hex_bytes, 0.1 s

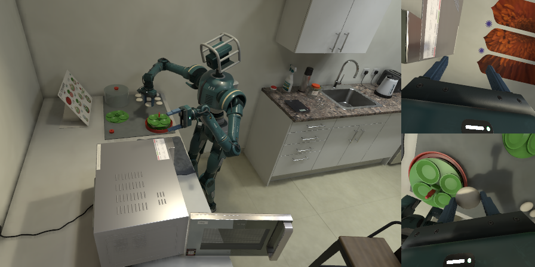R -278 1002 1696, 1 100 1, -88 0 48, 55. L -76 748 1101, -83 9 -55, -9 -100 -3, 88. Base. Camera 2056, 7 59 81, 99 -11 0

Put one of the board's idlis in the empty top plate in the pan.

89A7098027FC80A7E98C6800800800800800800336800800800
